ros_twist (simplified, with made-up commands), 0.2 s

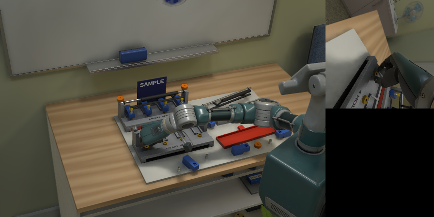R 622 70 54, 49 -19 -85, 35 94 0, 10, tips 15 29 125, 15 65 126, 7 44 63, -10 42 56, -22 42 51. Camera -320 953 1197, 56 -57 -60, -69 -72 4

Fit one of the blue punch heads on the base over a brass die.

twist: {linear: {x: 0.001, y: -0.002, z: 0.115}, angular: {x: 0.00, y: -0.04, z: -0.04}}
gripper: {position: 0.012}
thumb: {thumb_x: 0.000, thumb_y: 0.007, thumb_z: 0.000}
index: {index_x: 0.000, index_y: 0.000, index_z: 0.000}
middle: {middle_x: -0.005, middle_y: -0.002, middle_z: 0.024}
ring: {ring_x: 0.000, ring_y: -0.007, ring_z: 0.019}
little: {little_x: 0.005, little_y: -0.006, little_z: 0.018}
